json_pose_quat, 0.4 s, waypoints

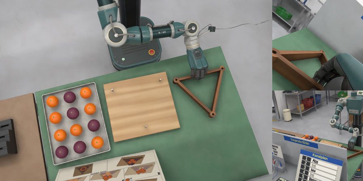R 544 184 26, 40 3 -92, 91 6 40, 8, tips 15 35 124, 20 59 126, 4 58 125, -12 58 122, -28 55 110. Base. Camera 813 -194 1100, -24 6 -97, 25 97 0
{"arm": {"position": [0.544, 0.184, 0.026], "rotation": [0.138, 0.667, 0.716, 0.152], "gripper": 0.008, "thumb": [0.015, 0.035, 0.124], "index": [0.020, 0.059, 0.126], "middle": [0.004, 0.058, 0.125], "ring": [-0.012, 0.058, 0.122], "little": [-0.028, 0.055, 0.110]}, "base": [0.000, 0.000, 0.000]}

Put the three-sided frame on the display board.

{"arm": {"position": [0.542, 0.164, 0.084], "rotation": [0.140, 0.667, 0.716, 0.153], "gripper": 0.000, "thumb": [0.016, 0.051, 0.118], "index": [0.020, 0.048, 0.122], "middle": [0.004, 0.054, 0.123], "ring": [-0.012, 0.055, 0.121]}}
